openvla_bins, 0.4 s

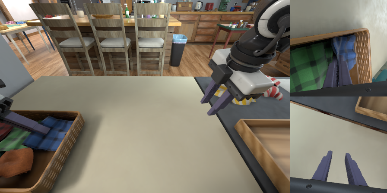R 209 31 379, 0 62 79, 17 78 -61, 36. L -365 126 417, 68 56 47, 73 -52 -44, 3. Base. Head 0 40. Camera 1173, 0 -77 -64

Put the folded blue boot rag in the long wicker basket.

128 128 128 128 128 128 71 123 127 127 128 128 128 37 128 128 128 128 128
